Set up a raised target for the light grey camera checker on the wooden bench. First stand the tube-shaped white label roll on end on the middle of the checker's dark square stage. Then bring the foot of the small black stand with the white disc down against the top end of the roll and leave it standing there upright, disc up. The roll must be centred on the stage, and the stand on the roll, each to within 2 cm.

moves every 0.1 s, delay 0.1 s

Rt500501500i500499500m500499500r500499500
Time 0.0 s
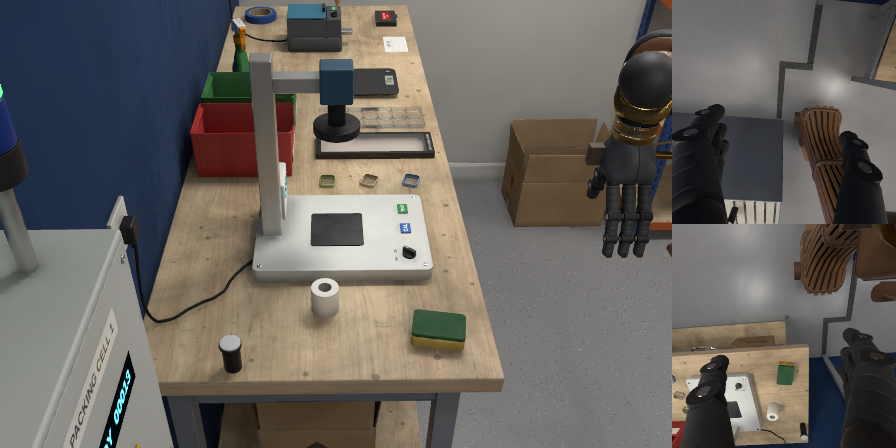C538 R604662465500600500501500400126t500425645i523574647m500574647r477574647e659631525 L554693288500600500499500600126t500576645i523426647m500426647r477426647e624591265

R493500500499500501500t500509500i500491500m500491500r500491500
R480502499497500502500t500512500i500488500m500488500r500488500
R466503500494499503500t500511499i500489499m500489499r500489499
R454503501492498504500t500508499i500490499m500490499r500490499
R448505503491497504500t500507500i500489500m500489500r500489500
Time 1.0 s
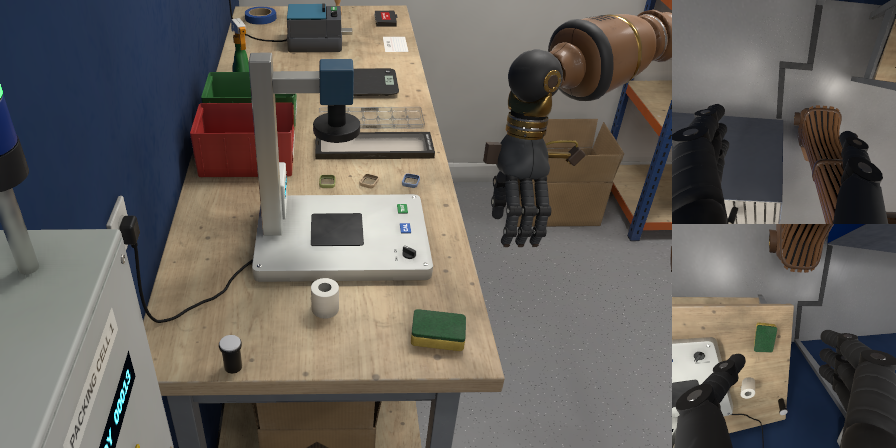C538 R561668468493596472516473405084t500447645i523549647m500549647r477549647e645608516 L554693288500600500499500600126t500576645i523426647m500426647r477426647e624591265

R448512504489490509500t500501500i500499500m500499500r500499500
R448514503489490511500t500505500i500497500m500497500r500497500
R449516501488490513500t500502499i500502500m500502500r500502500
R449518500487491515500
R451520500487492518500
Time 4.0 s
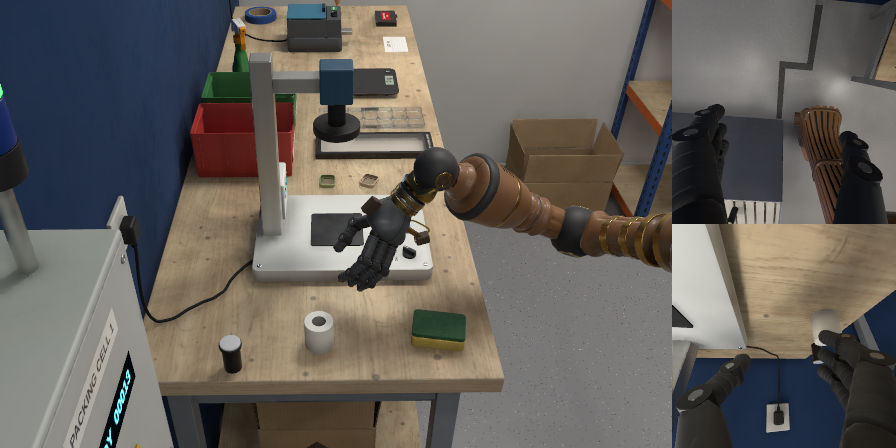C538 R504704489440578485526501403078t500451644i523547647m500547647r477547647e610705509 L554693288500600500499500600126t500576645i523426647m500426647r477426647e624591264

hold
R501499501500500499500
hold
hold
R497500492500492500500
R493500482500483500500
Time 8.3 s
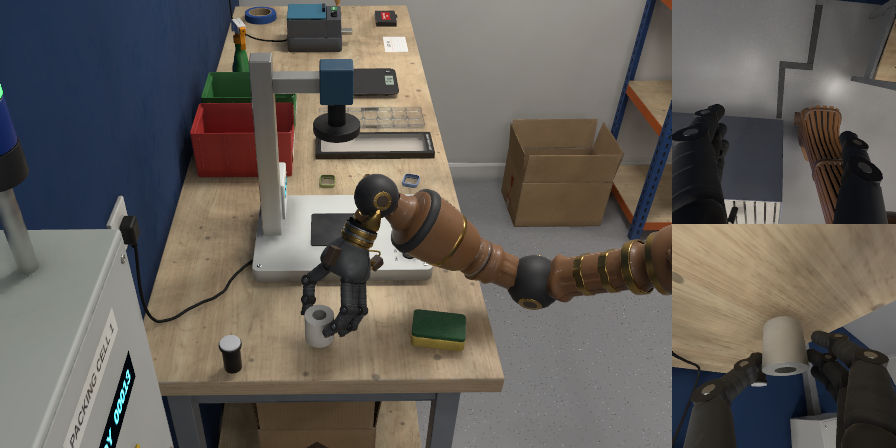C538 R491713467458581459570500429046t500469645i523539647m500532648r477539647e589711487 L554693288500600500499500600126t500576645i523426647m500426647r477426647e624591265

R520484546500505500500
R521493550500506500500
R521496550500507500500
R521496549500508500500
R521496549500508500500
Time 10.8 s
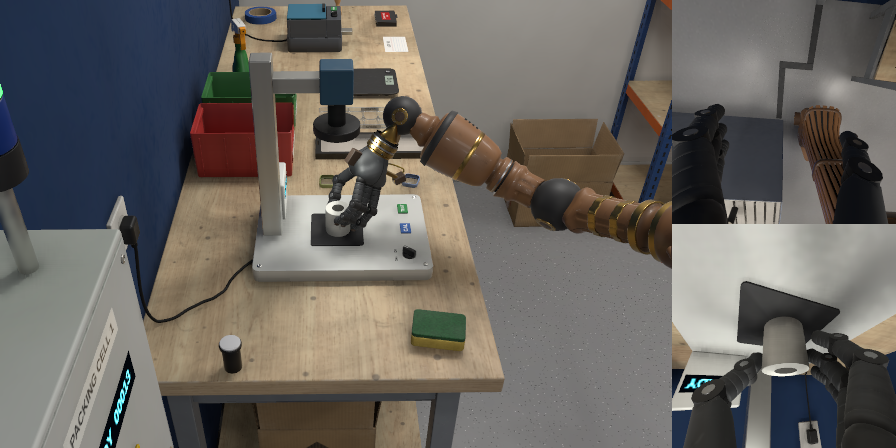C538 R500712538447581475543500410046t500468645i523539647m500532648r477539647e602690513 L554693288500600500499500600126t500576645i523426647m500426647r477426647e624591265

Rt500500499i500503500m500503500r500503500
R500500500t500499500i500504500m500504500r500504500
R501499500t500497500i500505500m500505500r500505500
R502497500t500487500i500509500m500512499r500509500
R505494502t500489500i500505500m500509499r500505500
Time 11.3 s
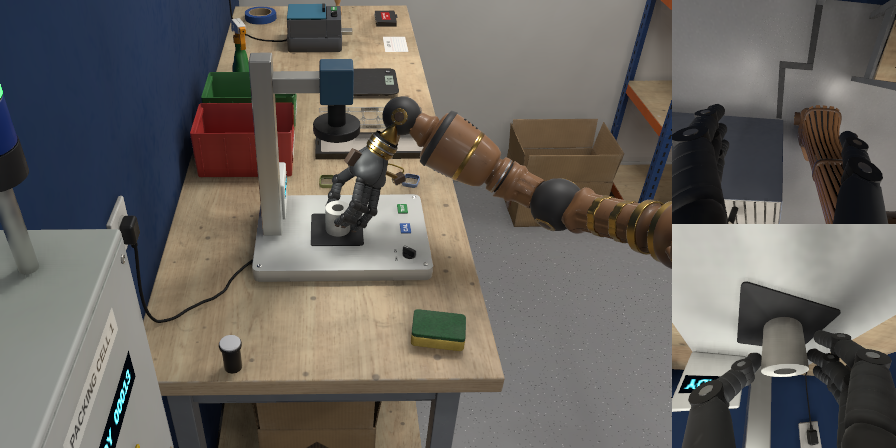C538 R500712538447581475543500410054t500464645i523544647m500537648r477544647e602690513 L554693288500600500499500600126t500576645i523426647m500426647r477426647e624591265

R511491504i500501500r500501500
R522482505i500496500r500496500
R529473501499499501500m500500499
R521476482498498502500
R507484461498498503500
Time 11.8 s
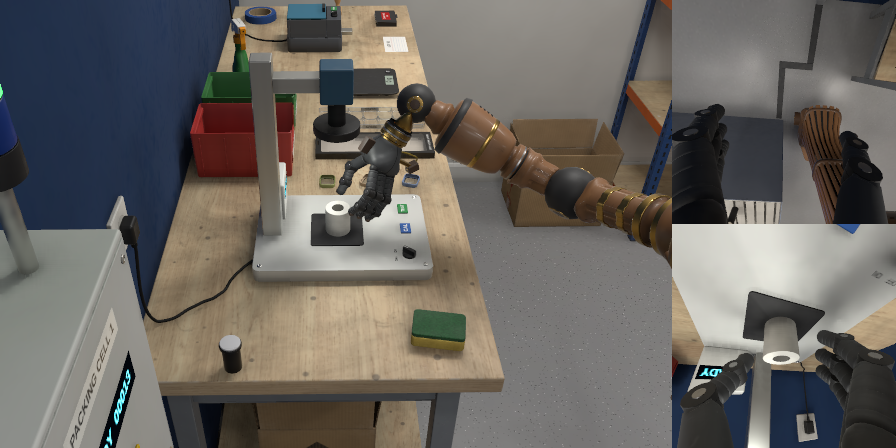C538 R509703538446580475543500410071t500455645i523544647m500544647r477544647e616685521 L554693288500600500499500600126t500576645i523426647m500426647r477426647e624591264

R496492451498497504500
R491496449497497504500 L498501499
R488498451496497505500
R486499454496496505500
R483501455496496506500
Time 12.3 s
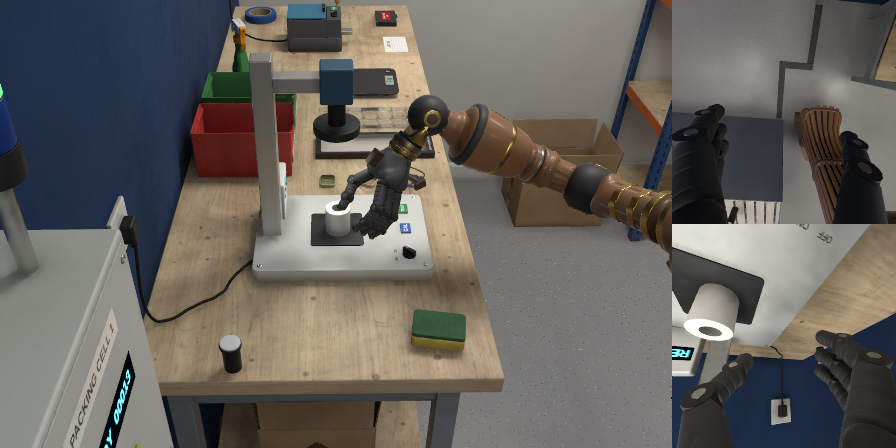C538 R505699512441575468547500412071t500455645i523544647m500544646r477544647e617691519 L554693288500600500499500600126t500576645i523426647m500426647r477426647e624591264

R478503455496497506500
R476504456496497506500
R474504459497496506500
R470507463497497506500
R467510464497497505500 L499500501
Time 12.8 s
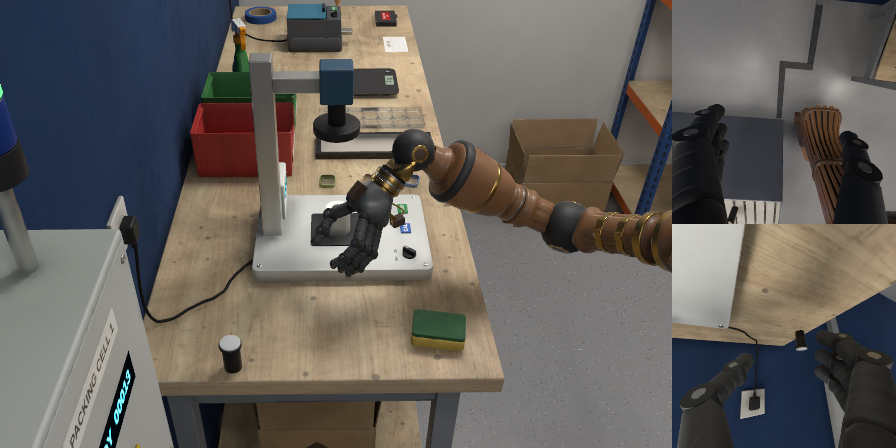C538 R492701487436565459553500416071t500455645i523544647m500544646r477544647e602705504 L554693288500600500499500600126t500576645i523426647m500426647r477426647e624591265

R467510464497497505500 L499500501
R469508463497498505500 L500500500
R472508465498498504500 L501500499
R474508469498499503500 L502500499
R478508476499499502500
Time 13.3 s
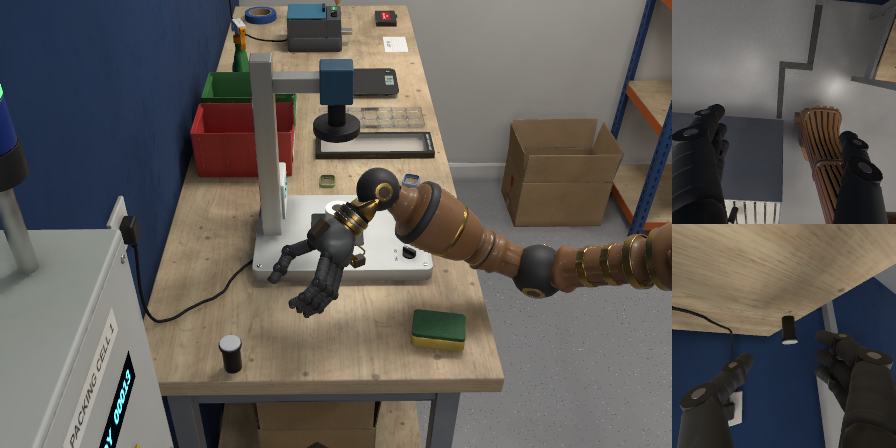C538 R474706467433558453558500418071t500455645i523544647m500544646r477544647e588712484 L554693288500600500499500600126t500576645i523426647m500426647r477426647e624591265

R484507483500499502500
R492504492
hold
hold
hold
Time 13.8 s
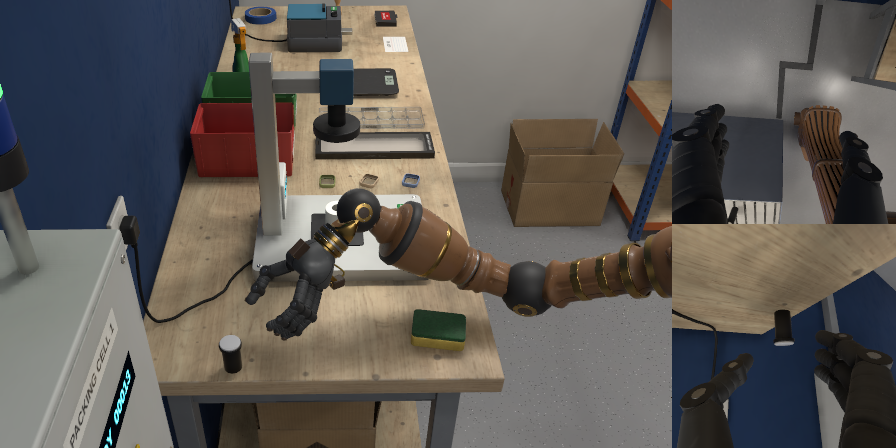C538 R468709461433556452558500419071t500455645i523544647m500544646r477544647e584713479 L554693288500600500499500600126t500576645i523426647m500426647r477426647e624591264

hold
hold
R492506494t500508500i500492500m500491500r500492500
R484513489t500502500i500499500m500499500r500499500
R479517485t500510499i500495500m500495500r500495500
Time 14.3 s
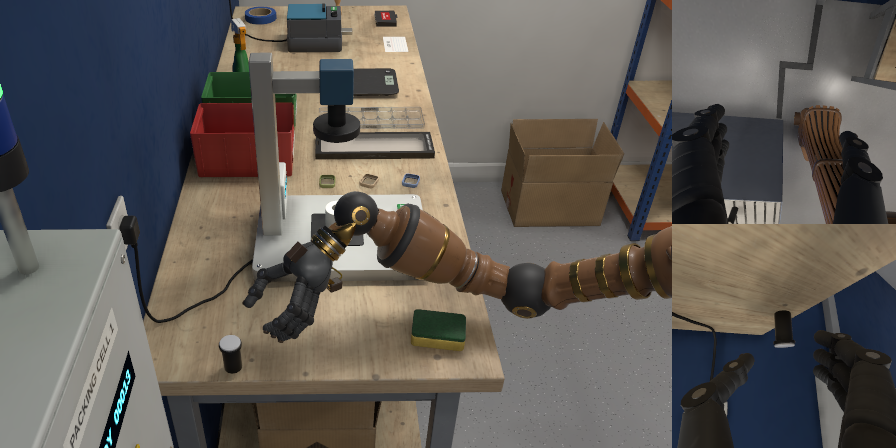C538 R465712459433556452558500419064t500458645i523540647m500540647r477540647e582712475 L554693288500600500499500600126t500576645i523426647m500426647r477426647e624591264

R477518484t500505500i500495500m500495500r500495500
R480516485t500505500i500495500m500495500r500495500
R485513488t500504500i500495500m500495500r500495500
R490509492t500505500i500498500m500498500r500498500
R494505495t500514497i500493499m500493499r500493499
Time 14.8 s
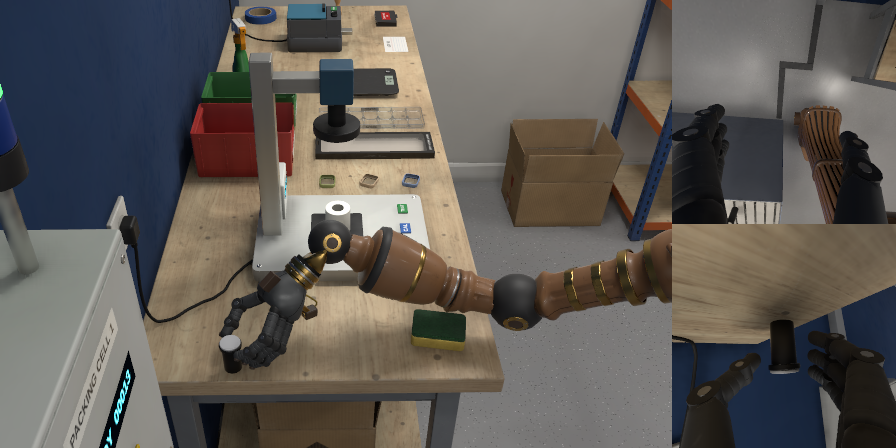C538 R455720452433556452558500419052t500465645i523535647m500534647r477535647e576710467 L554693288500600500499500600126t500576645i523426647m500426647r477426647e624591264

R497502498t500503500i500498500m500498500r500498500
Rt500498500i500499500r500499500
hold
hold
hold
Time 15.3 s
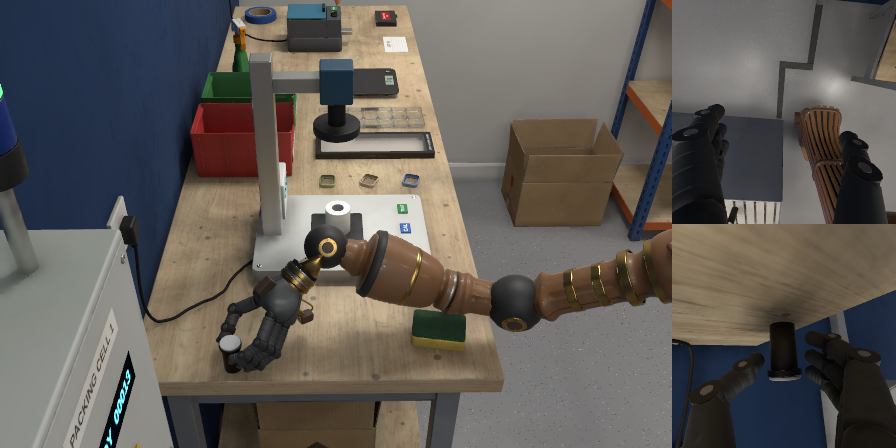C538 R454721451433556452558500419048t500467644i523532647m500532647r477532647e575709466 L554693288500600500499500600126t500576645i523426647m500426647r477426647e624591264

hold
Rt500510500m500494501
Rm500489499
Rm500488498
Rm500488497
Rm500490498
Rt500503501m500489498
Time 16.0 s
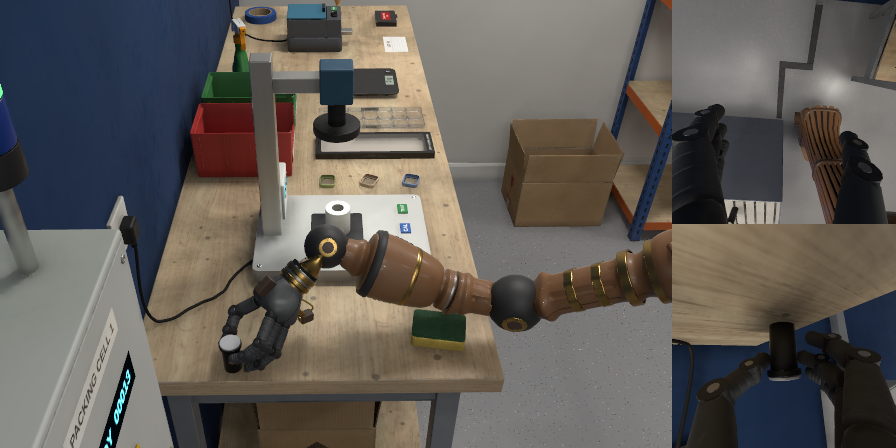C538 R454721451433556452558500419028t500475645i523532647m500521645r477532647e575709466 L554693288500600500499500600126t500576645i523426647m500426647r477426647e624591264

Rt500506500m500489497
Rt500509500m500489496
Rt500512498
Rt500514497
Rt500515495
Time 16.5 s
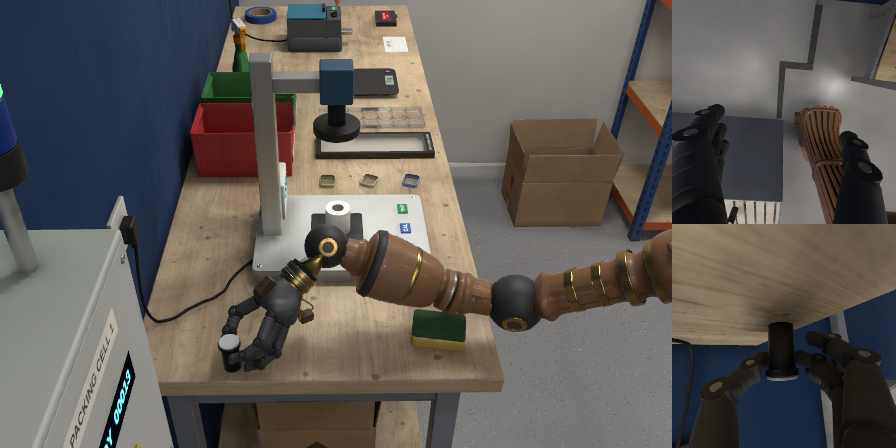C538 R454721452432556452558501419026t500476646i523532647m500520646r477532647e575709466 L554693288500600500499500600126t500576645i523426647m500426647r477426647e624591264

hold
R500498499
R500487499499501500500
R501473500499503500500
R502459503500508500500
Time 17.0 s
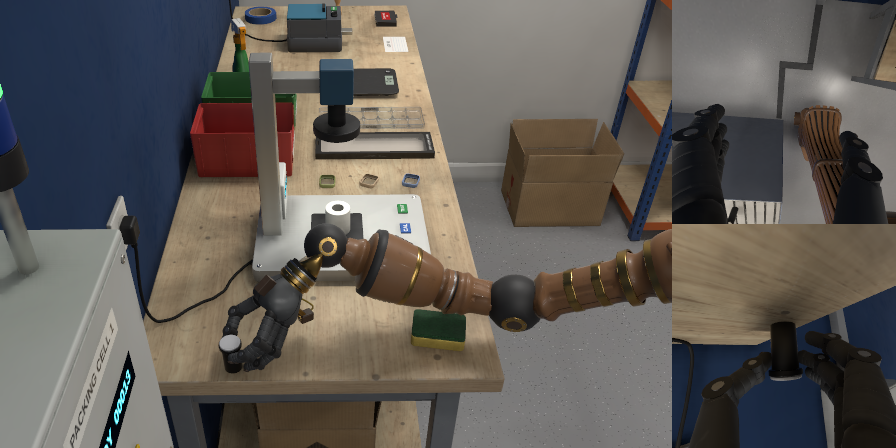C538 R454717451432556452557500418026t500479645i523532647m500522646r477532647e575709466 L554693288500600500499500600126t500576645i523426647m500426647r477426647e624591264

R505452507500513500500 L501499500
R512459518500516500500
R518472530500518500500
R520485535500518500500
R520493536500518500500
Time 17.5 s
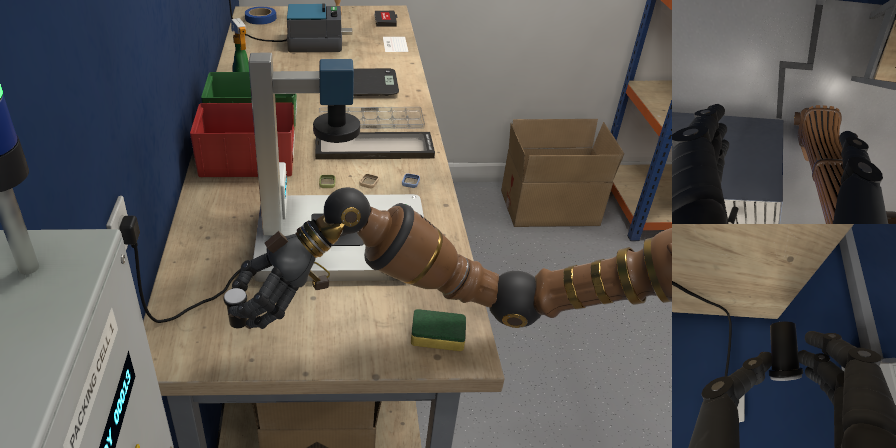C538 R460698462422556473532500405026t500479645i523532647m500522646r477532647e579711472 L554693288500600500499500600126t500576645i523426647m500426647r477426647e624591265

R519496535500518500500
R519496533500518500500
R519496532500518500500
R518497532500519500500
R517497532501519500500
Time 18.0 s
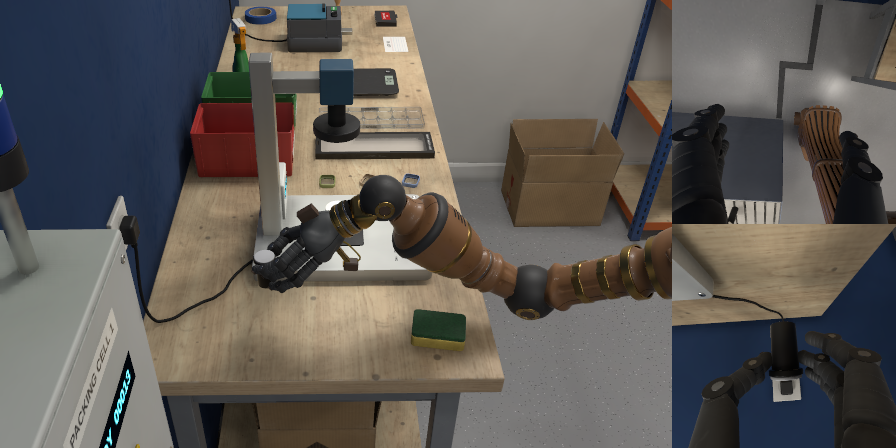C538 R471696481417556502498500400026t500479645i523532647m500522646r477532647e588715480 L554693288500600500499500600126t500576645i523426647m500426647r477426647e624591265

R517496532501518500500
R518497532500518500500
R518496532500518500500
R518496533500519500500
R518497534500519500500
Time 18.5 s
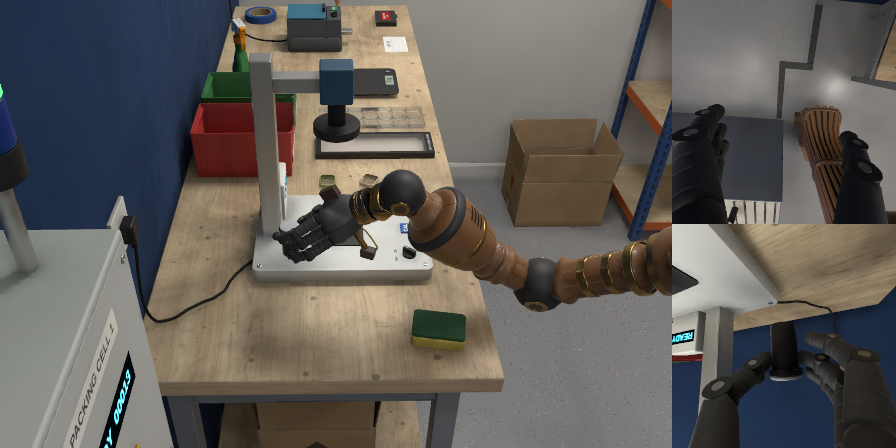C538 R480694500423556531463500407026t500479645i523532647m500522646r477532647e592715486 L554693288500600500499500600126t500576645i523426647m500426647r477426647e624591265

R519497536500518500500
R520496538500518499500
R522497541500518499500
R523499543501518500500
R522502540501515500500
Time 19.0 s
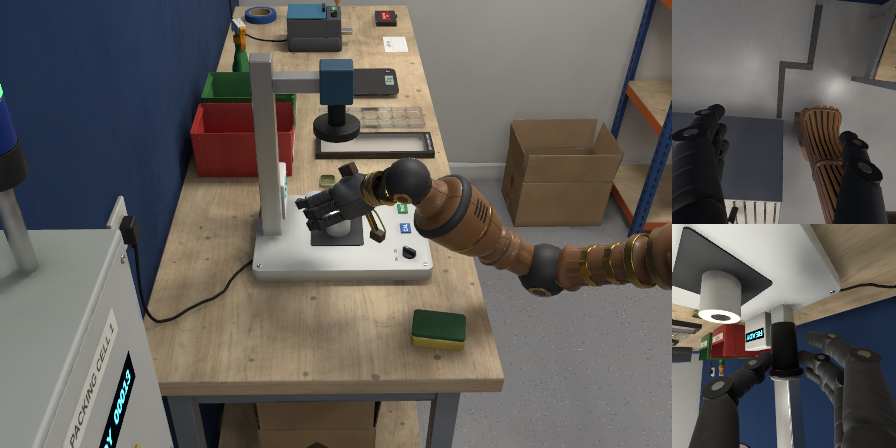C538 R492693522438556555433500425026t500479645i523532647m500522646r477532647e597711495 L554693288500600500499500600126t500576645i523426647m500426647r477426647e624591265

R518505534500510500500
R512508523500506500500
R507511512
R503510504
R501507500
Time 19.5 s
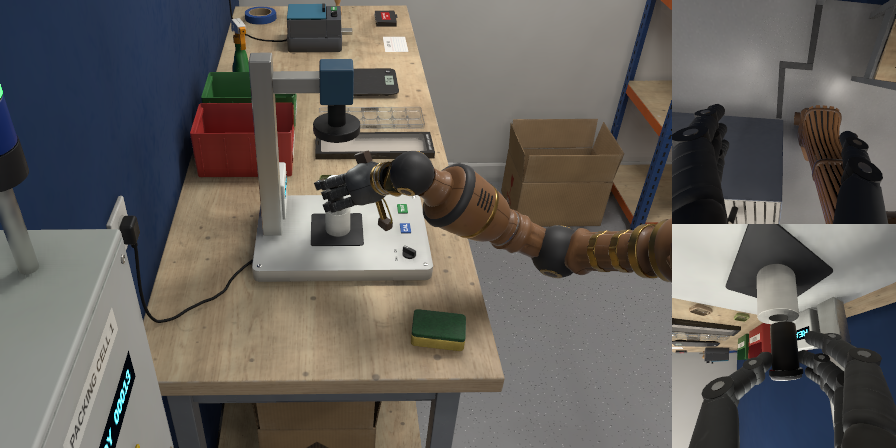C538 R499697536446556563424500435026t500479645i523532647m500522646r477532647e603709501 L554693288500600500499500600126t500576645i523426647m500426647r477426647e624591265

R500504499
R500503500
hold
hold
hold
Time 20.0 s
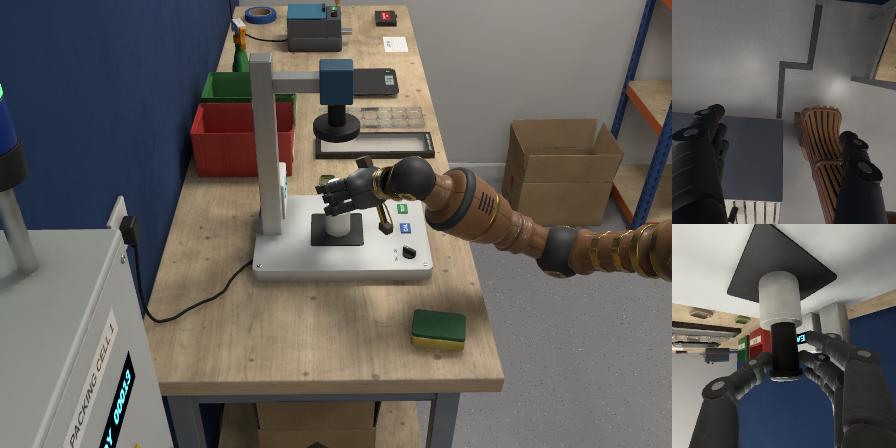C538 R499699536446555563424500435027t500478645i523532647m500523646r477532647e604710501 L554693288500600500499500600126t500576645i523426647m500426647r477426647e624591265

Rt500499500m500493498
R500501500t500500501m500499500
Rt500499500i500502500m500501500r500502500
Rt500498500i500503500m500503500r500503500
R501500500t500497499i500505500m500504500r500505500
R502498499t500488499i500508500m500509500r500508500
R504495495t500482499i500512500m500514500r500512500
R508492490t500485500i500508500r500508500
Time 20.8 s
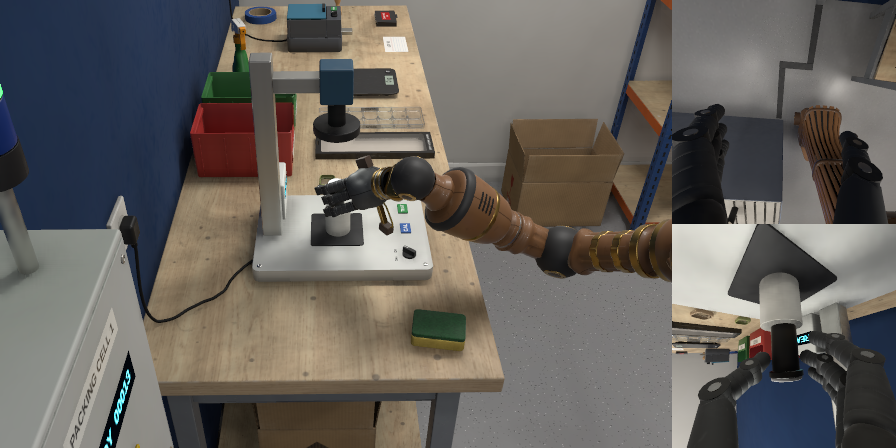C538 R500699535446556563424500435041t500471645i523539647m500530646r477539647e605710502 L554693288500600500499500600126t500576645i523426647m500426647r477426647e624591265

R518484479i500502500r500502500
R527478469i500497500r500497500
R531481466i500495500r500495500
R530487467
R524492473i500498500r500498500
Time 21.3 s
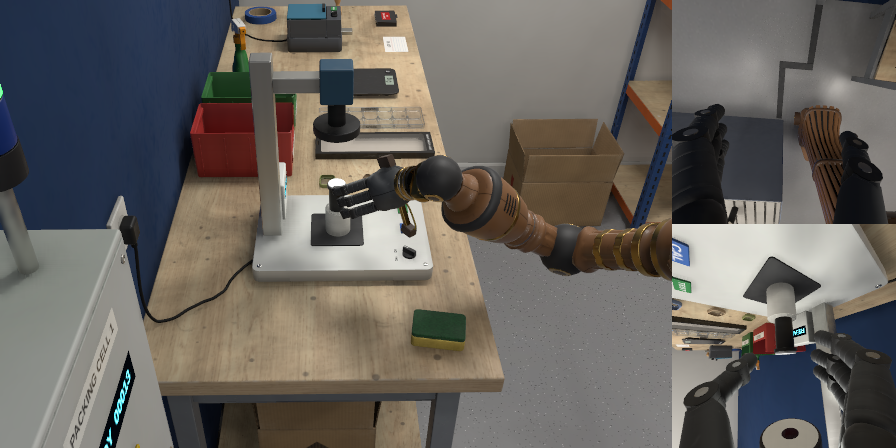C538 R512690521446555563424500435062t500459645i523541647m500539646r477541647e609711503 L554693288500600500499500600126t500576645i523426647m500426647r477426647e624591265

R517496480
R509499489
hold
hold
hold
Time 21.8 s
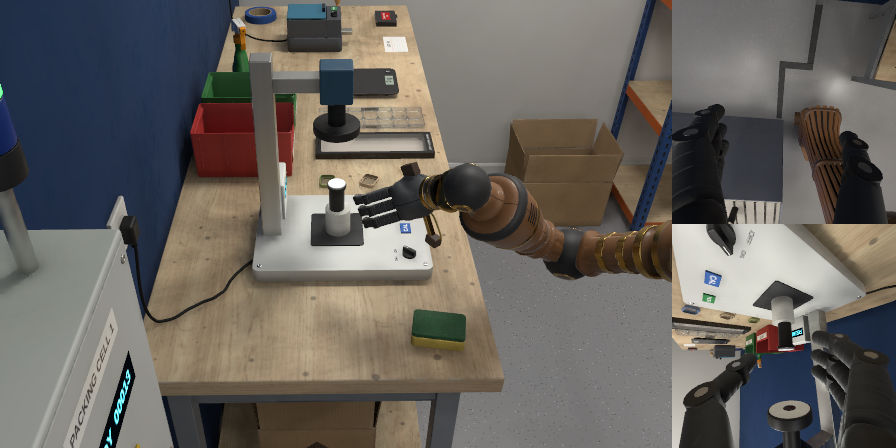C538 R518688513446556563424500435062t500459645i523540647m500539646r477540647e609712502 L554693288500600500499500600126t500576645i523426647m500426647r477426647e624591265

hold
R500499500
hold
hold
hold
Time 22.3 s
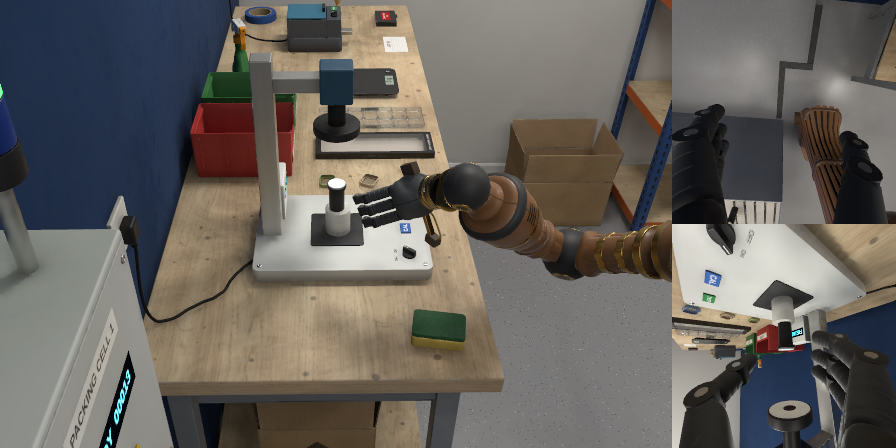C538 R518688514446556563424500435062t500459645i523540647m500539646r477540647e609712502 L554693288500600500499500600126t500576645i523426647m500426647r477426647e624591265

hold
